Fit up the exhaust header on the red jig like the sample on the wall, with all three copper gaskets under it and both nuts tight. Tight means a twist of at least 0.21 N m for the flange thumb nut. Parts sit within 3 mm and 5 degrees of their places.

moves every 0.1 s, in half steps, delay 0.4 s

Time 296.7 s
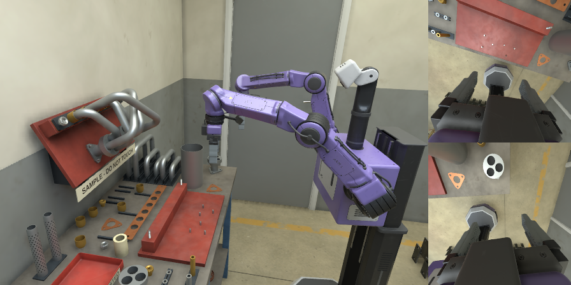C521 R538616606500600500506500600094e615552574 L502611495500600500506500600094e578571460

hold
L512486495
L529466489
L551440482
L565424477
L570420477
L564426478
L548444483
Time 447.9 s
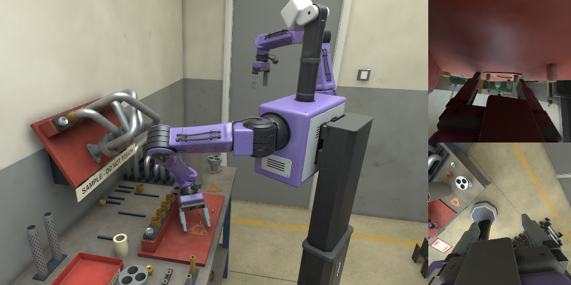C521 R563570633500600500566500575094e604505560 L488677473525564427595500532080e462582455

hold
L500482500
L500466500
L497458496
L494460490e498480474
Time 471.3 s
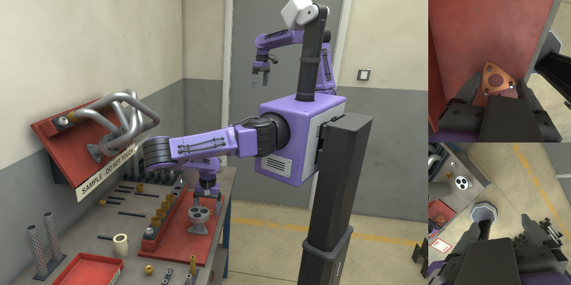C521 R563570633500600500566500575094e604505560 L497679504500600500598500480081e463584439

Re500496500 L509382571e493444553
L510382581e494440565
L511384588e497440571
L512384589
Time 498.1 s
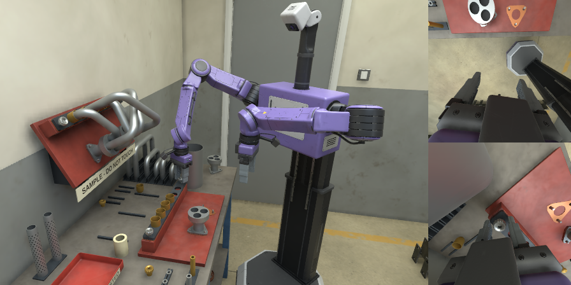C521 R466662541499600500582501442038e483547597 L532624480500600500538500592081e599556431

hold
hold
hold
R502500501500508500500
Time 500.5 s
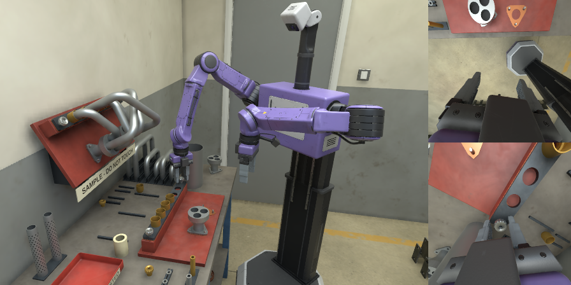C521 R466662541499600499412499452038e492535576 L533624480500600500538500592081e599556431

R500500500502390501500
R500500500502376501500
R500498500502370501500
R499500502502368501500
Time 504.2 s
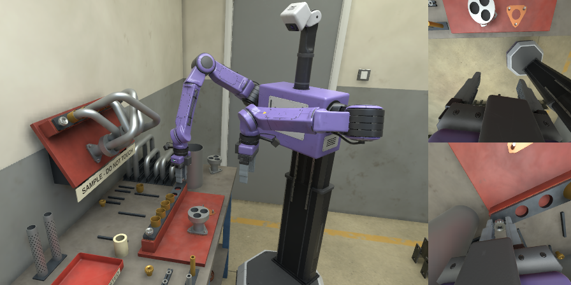C521 R466662541499600499449499414027e489537582 L532624480500600500538500592081e599556431

R501498503500508500500
hold
hold
R501498503500500500514
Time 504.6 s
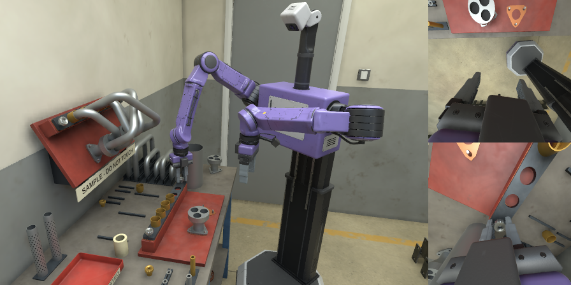C521 R466662541499600499411499454027e493535575 L532624480500600500538500592081e599556431

R501500503500500500512
hold
R500500500
R501500498500492500500
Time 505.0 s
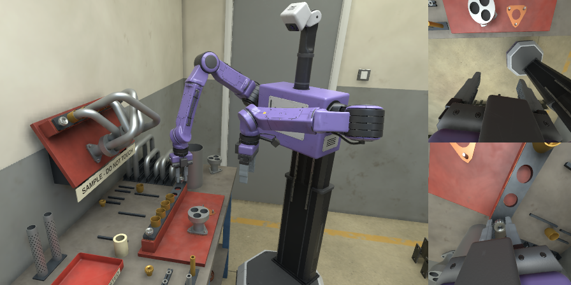C521 R466662541499600499409499458027e493535575 L532624480500600500538500592081e599556431

R501500498500460500500
R500500500502420501500
R500500500502390501500
R499500502502376501500
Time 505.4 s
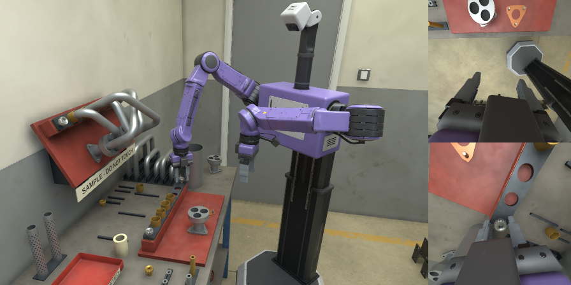C521 R466662541499600499409499458039e493535575 L533623480500600500538500592081e599556431

R500500500502370501500
R500500500502368501500
R500500500501368503500
R498498499499368502500
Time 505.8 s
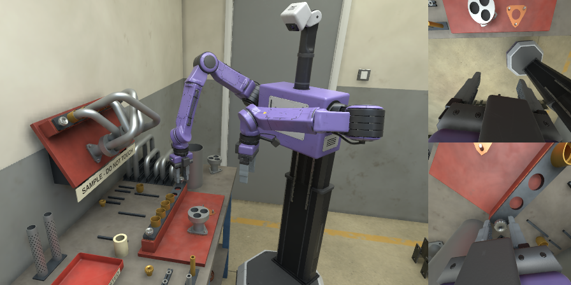C521 R466662541499600500427499431039e491536578 L533624480500600500538500592081e599556431

R498498499499368502500
R499498502502368501500e480538557
R499500502502368501500
R500500500502368501500
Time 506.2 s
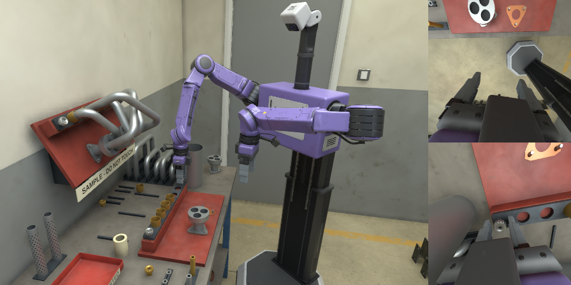C521 R466662541499600500490500401039e487540587 L532624480500600500538500592081e599556431

R500500500502368501500
R498500499501376503500
R500500500499408502500
R500500500500446500500
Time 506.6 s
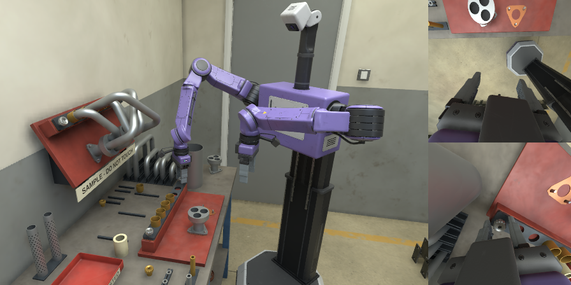C521 R466662541499600500558500418039e484545595 L532624480500600500538500592081e599556431

hold
R500500500500492500476
hold
hold
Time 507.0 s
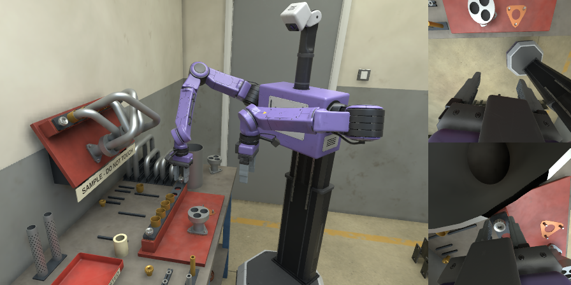C521 R466662541498600500596502472039e482550601 L532624480500600500538500592081e599556431

hold
R503500499500508500500
R503500499500540500500
R503500499498580499500e504484480
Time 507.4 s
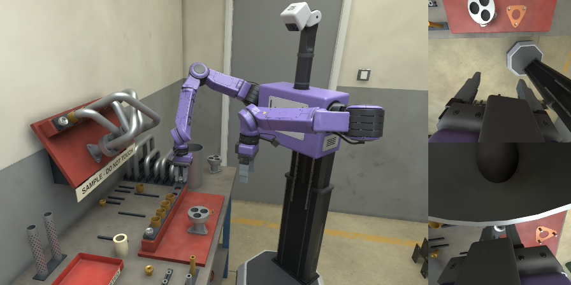C521 R466662541498600499598501482027e482551602 L532624480500600500538500592081e599556431

R503500499498610499500
R503500499498626499500
R503500499498632499500
R503500499498634499500
R503500499496634498500
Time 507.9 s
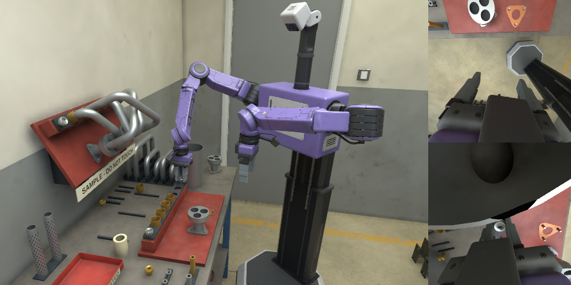C521 R466662541498600500594501466026e483549600 L532624480500600500538500592081e599556431

R502500501496634498500e517472457
R502500501496634498500
R502500501496634498500
R502500501498634499500
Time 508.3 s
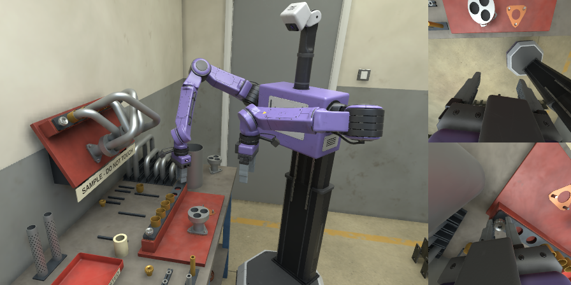C521 R466662541498600500551501414026e485544594 L532624480500600500538500592081e599556431

R502500501498634499500
R502500501498634499500
R502500501498628499514
R502500501498596499512
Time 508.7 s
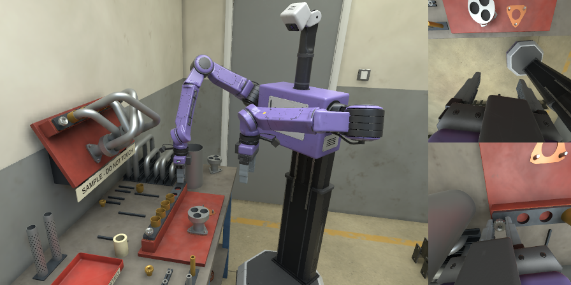C521 R466662541499600500491500400026e487539587 L532624480500600500538500592081e599556431

hold
hold
R498500499500502500500
R498500499500462500500
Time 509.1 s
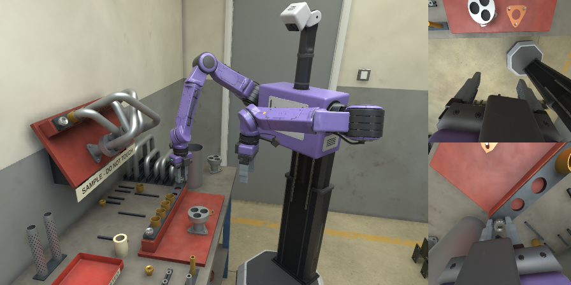C521 R466662541499600500423499437028e491536578 L532624480500600500538500592081e599556431

R500500500500422500500
R500500500502390501500
R500500500502376501500
R500500500502370501500
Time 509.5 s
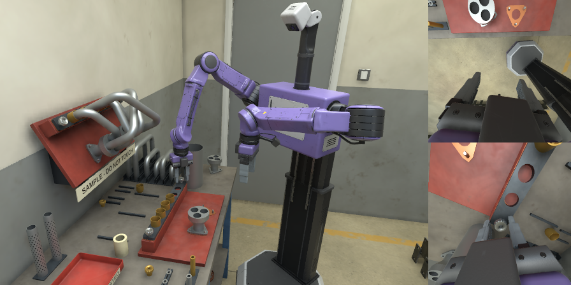C521 R466662541499600499410499457038e493535576 L532624480500600500538500592081e599556431

R500500500502368501500
R500500500501368503500
R500498500501368503500
R500498500499368502500
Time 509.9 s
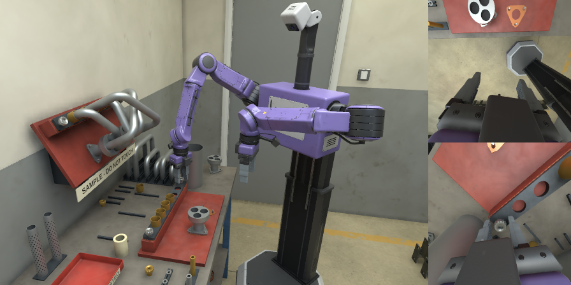C521 R466662541499600499434499425038e490537581 L533624480500600500538500592081e599556431

R500500500502368501500
R499500502502368501500e481542551
R497500501502368501500
R497500501502368501500
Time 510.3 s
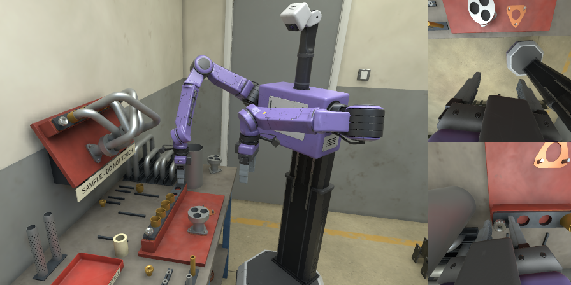C521 R466662541499600500508500400038e486541589 L532624480500600500538500592081e599556431

R498500499500376500500
R500500500500408500500
hold
hold
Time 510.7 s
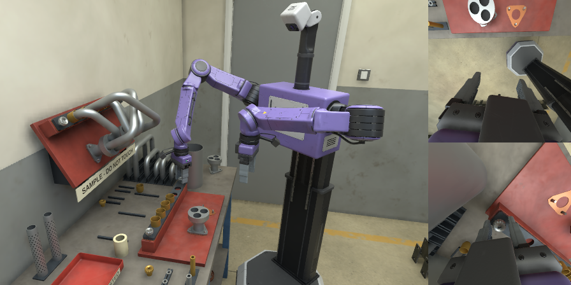C521 R466662541499600500571501430038e483547597 L532624480500600500538500592081e599556431

R501500498500492500476
hold
R500500500
hold
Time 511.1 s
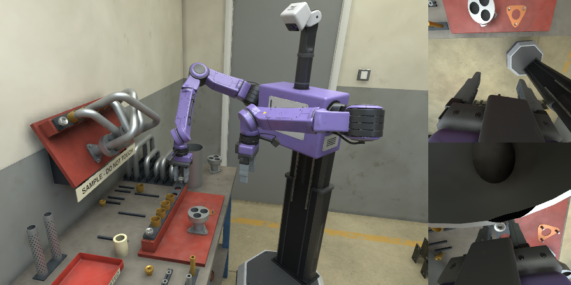C521 R466662541499600500598501478038e482551602 L532624480500600500538500592081e599556431

R502500501500508500500
R502500501500540500500
R503500499498578499500
R503500499498610499500e508474473
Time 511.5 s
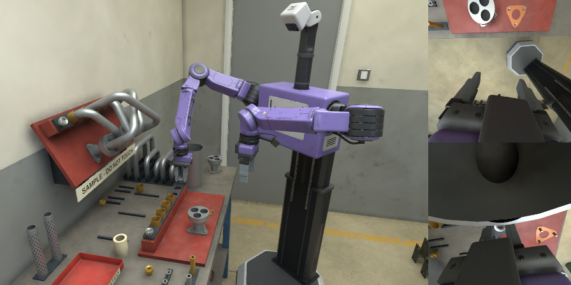C521 R466662541499600500598501481027e482551602 L532624480500600500538500592081e599556431

R503500499498626499500
R503500499498632499500
R503500499498632499500
R502500501498632499500
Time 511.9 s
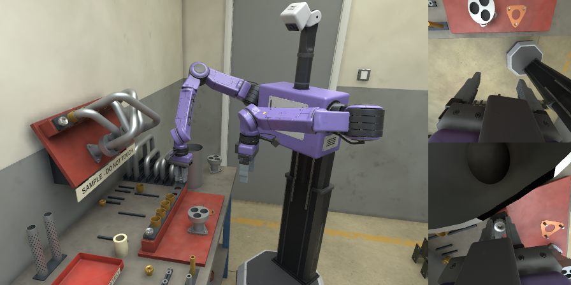C521 R466662541499600500591501459027e482550600 L532624480500600500538500592081e599556431

R502500501499634497500e516470454
R502500501499634497500
R502500501499634497500
R502500501498632499500
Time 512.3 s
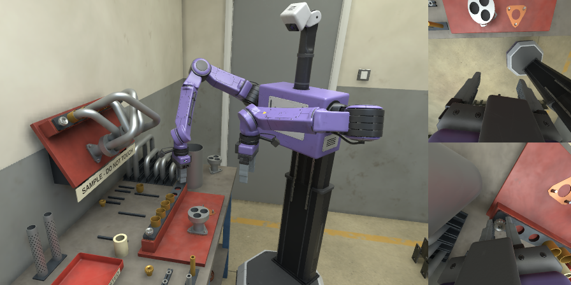C521 R466662541499600499543500410027e484545595 L532624480500600500538500592081e599556431

R502500501498632499500
R502500501498632499500
R502500501498626499500
R502500501500594500500
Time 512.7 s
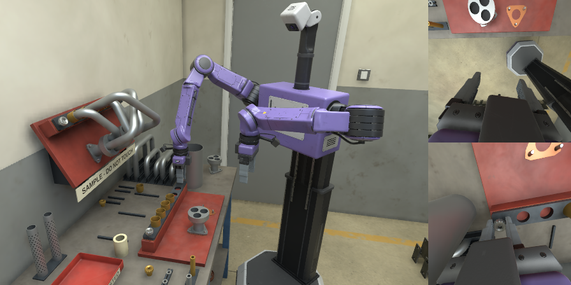C521 R466662541499600500482499402027e487540587 L532624480500600500538500592081e599556431

hold
R502498501500524500500
hold
hold
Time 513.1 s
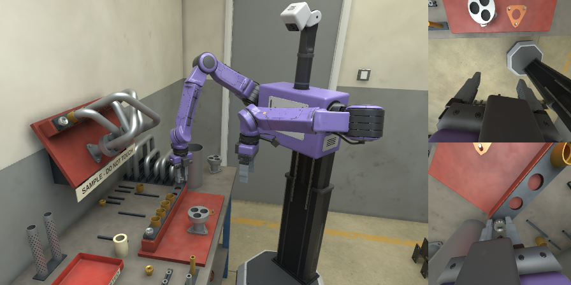C521 R466662541499600499418499443027e491536579 L532624480500600500538500592081e599556431

hold
R502498501500498500515
R502498501500498500511
hold
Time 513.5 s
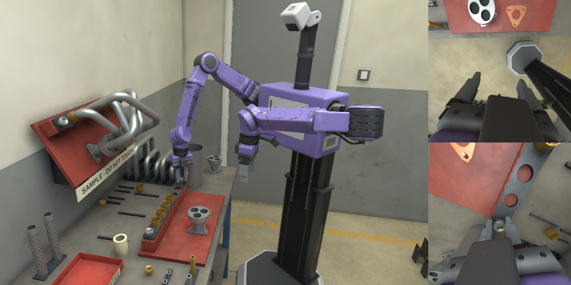C521 R466662541499600499409499458027e492535576 L532624480500600500538500592081e599556431

R500500500
R500500500500494500500
R500500500500460500500
R500500500502422501500
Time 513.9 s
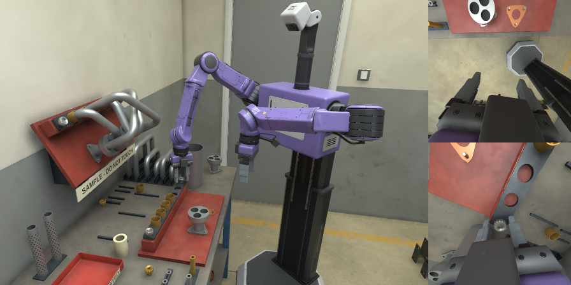C521 R466662541499600499409499458040e492535576 L532624480500600500538500592081e599556431

R500500500502390501500
R500500500502376501500
R499500502502370501500
R499500502502368501500
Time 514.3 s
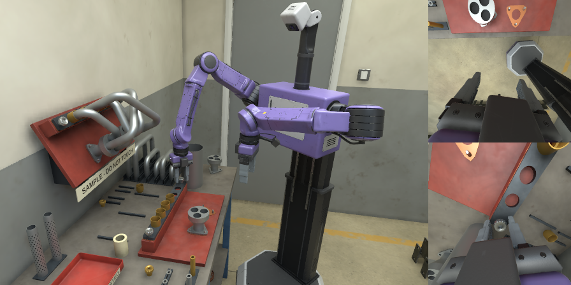C521 R466662541499600499411499453038e492535576 L532624480500600500538500592081e599556431

R500500500499368502500
R500500500499368502500e476536560
R500500500501368503500
R499500502502368501500
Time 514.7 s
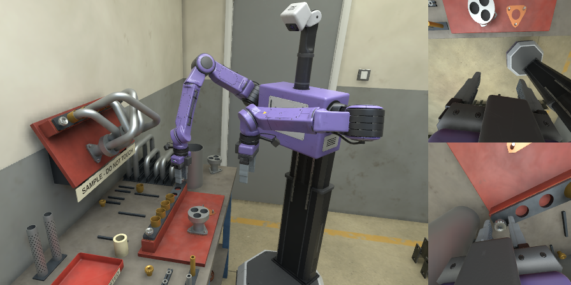C521 R466662541500600500463500407038e489538583 L532624480500600500538500592081e599556431

R497500501502368501500
R498500499502368501500
R500500500501368503500
R500498500501376503500e490534538
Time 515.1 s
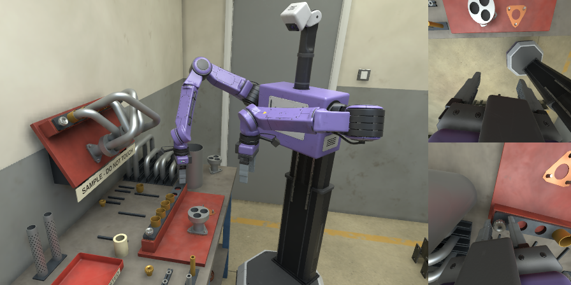C521 R466662541499600500534500406038e485543592 L532624480500600500538500592081e599556431

R500500500500408500500
R500500500500446500500
hold
R500500500500492500477
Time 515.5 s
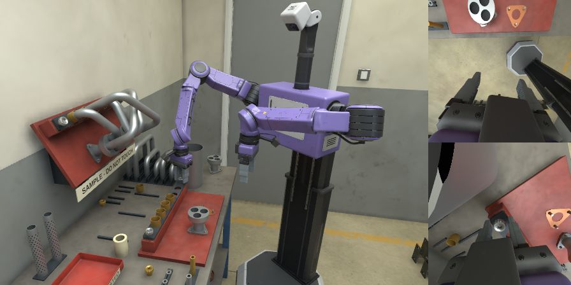C521 R466662541499600500583501444038e483548599 L532624480500600500538500592081e599556431

hold
hold
hold
R503500499500508500500
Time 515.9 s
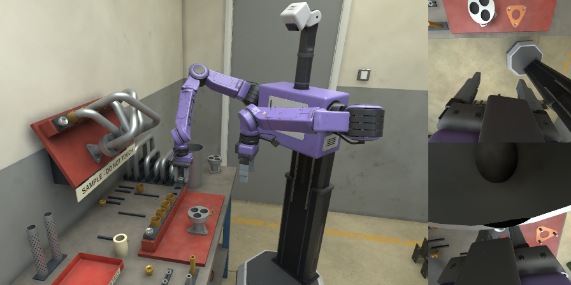C521 R466662541498600500598501481035e482552602 L532624480500600500538500592081e599556431

R503500499500540500500
R503500499498580499500
R503500499498610499500
R503500499498626499500
R503500499498632499500
R503500499498634499500e512470461
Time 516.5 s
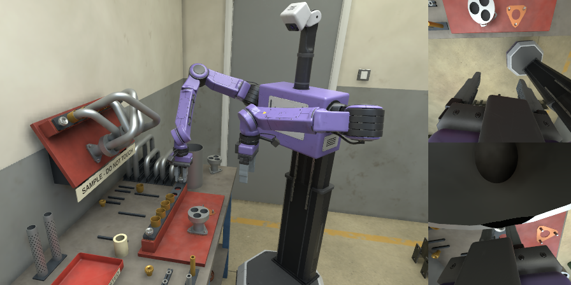C521 R466662541498600500597502477026e482551602 L532624480500600500538500592081e599556431

R503500499498634499500
R502500501496634498500
R502500501496634498500
R502500501496634498500
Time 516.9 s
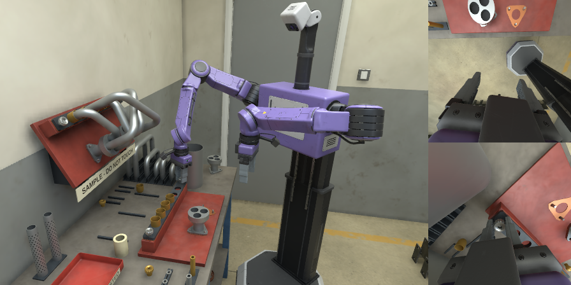C521 R466662541498600500566501425026e484546596 L532624480500600500538500592081e599556431

R502500501498634499500
R502500501498634499500
R502500501498634499500
R502500501498628499515
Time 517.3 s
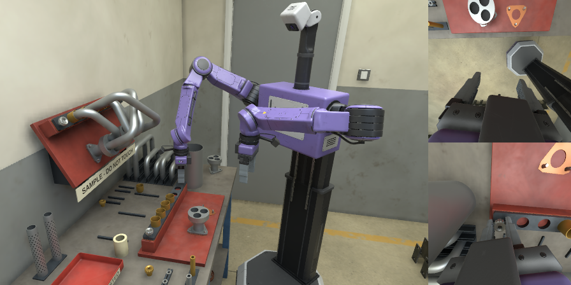C521 R466662541499600500500500400026e486542590 L532624480500600500538500592081e599556431

R502500501498594499512
R500498500498556499500
hold
R498500499500502500500
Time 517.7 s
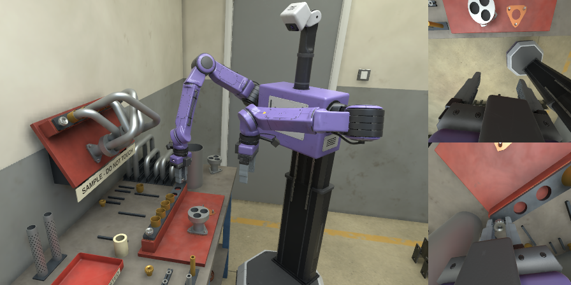C521 R466662541499600500441499419026e490537581 L532624480500600500538500592081e599556431

R498500499500462500500
R500500500502422501500
R500498500502390501500
R500500500501374503500
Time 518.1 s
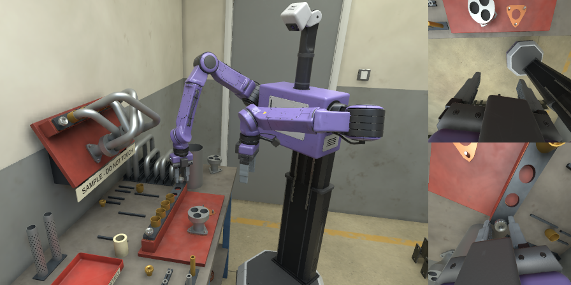C521 R466662541499600499410499457038e492536577 L533624480500600500538500592081e599556431

R500500500501370503500
R499500502502368501500
R500500500502368501500
R500498500502368501500
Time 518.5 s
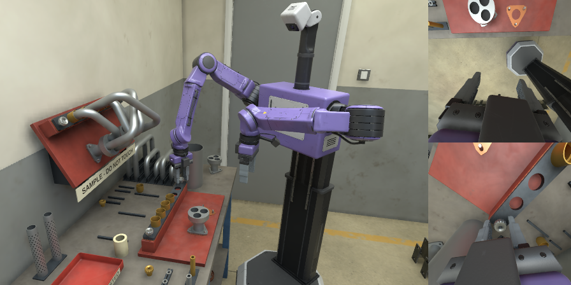C521 R466662541500600500427499432038e490537580 L533624480500600500538500592081e599556431

R500500500500368500500
R500500500500368500500
R498500499499368502500
R498500499501368503500e487536545
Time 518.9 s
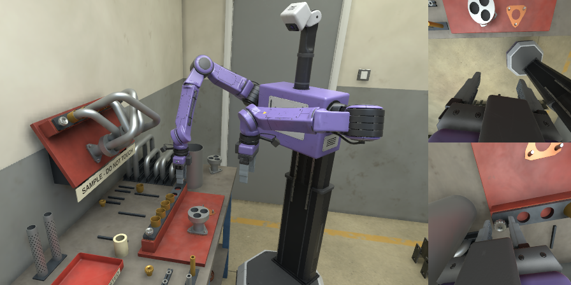C521 R466662541499600500490500401038e486541588 L532624480500600500538500592081e599556431

R500500500501368503500
R500500500502376501500
R499500502502408501500
hold
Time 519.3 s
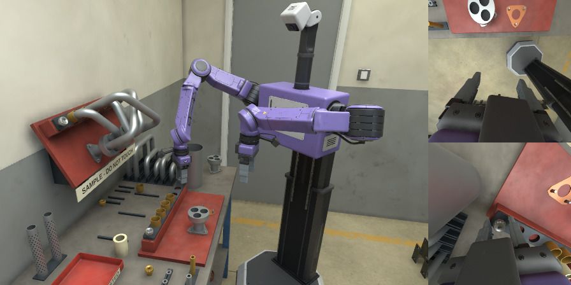C521 R466662541499600500550500413038e484546596 L532624480500600500538500592081e599556431

hold
R500498500500492500476
hold
R501500498
